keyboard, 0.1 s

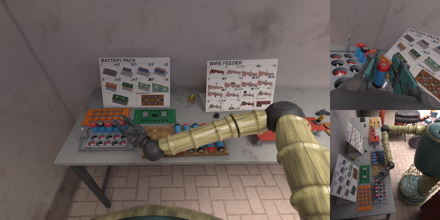R -210 564 510, -71 5 70, 70 -11 71, 31. Base. Camera 666, 0 68 73, 100 0 0

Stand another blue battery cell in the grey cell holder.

> a1 f1 s1 x11
